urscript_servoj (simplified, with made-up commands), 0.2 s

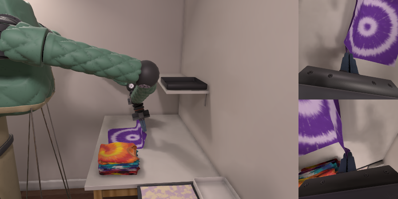R joints 77 -6 -117 81 -112 85 8, 660 222 906, 20 -36 -91, 98 0 22, 2. L joints 55 76 -88 97 98 -43 99, 658 541 915, 17 -36 -92, -98 0 -18, 2. Torso joints 920. Base. Camera 442 -1033 1472, 18 94 -27, 98 -19 2
right: servoj([1.3421, -0.1005, -2.0357, 1.4107, -1.9484, 1.4833, 0.1311])
right: rq_move(251)
left: servoj([0.9644, 1.3191, -1.5360, 1.6915, 1.7078, -0.7557, 1.7350])
left: rq_move(251)
set_torso([0.920])
set_base([0.000, 0.000, 0.0000])

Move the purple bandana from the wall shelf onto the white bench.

right: servoj([1.3469, -0.0953, -2.0398, 1.4783, -1.9620, 1.4976, 0.1912])
right: rq_move(255)
left: servoj([0.9446, 1.3626, -1.5362, 1.7475, 1.6943, -0.7377, 1.7470])
left: rq_move(248)
set_base([0.000, 0.000, 0.0003])
